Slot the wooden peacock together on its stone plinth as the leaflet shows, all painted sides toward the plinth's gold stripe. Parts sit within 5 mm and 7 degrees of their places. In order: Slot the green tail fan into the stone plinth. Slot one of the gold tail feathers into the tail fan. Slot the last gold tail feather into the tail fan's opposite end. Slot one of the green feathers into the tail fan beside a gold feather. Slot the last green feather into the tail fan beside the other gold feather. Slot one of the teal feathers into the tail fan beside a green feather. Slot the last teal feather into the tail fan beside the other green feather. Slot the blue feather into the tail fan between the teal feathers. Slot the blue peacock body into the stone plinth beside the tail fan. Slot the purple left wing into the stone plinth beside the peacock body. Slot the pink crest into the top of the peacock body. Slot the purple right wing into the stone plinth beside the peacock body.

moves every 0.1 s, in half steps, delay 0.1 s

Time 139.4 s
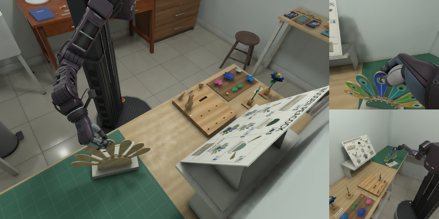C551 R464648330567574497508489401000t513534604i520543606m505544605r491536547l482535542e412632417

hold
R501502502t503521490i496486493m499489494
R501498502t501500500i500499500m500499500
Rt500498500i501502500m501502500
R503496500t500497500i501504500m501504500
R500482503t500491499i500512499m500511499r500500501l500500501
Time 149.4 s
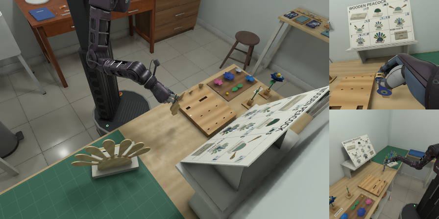C551 R521654389574564522534493406008t512526605i522545606m506548605r492535548l482534543e427647440

R413494427500510500500
R415496429498510501500
R412502429498508501500
R413506430498508501500
R412510429500510500500t504518494i496489495m499493497r500501499
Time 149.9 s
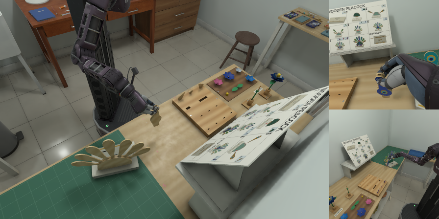C551 R501653372574564517528493404008t512526605i522545606m506548605r492535547l482535543e416640436

R413512430500510500500
R413516430497508500500
R415520433497508500500
R414524435497508500500
R419528438497510500500
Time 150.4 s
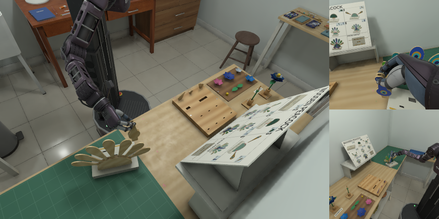C551 R477657352576564511521492402008t513526605i521545606m505547605r492536547l482535543e410633431

R426530445497510500500
R442530456497508500500
R461530472497506500500
R482530486498506501500t505519494i496488495
R495518496
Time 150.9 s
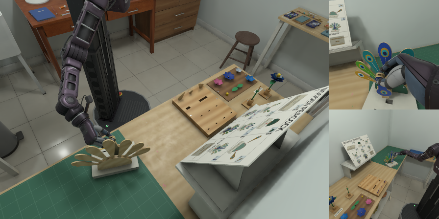C551 R462664341578563505515490402008t513526605i521545606m505547605r492536547l482535543e414632427

hold
hold
hold
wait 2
R504498505i495487494m500495497
hold
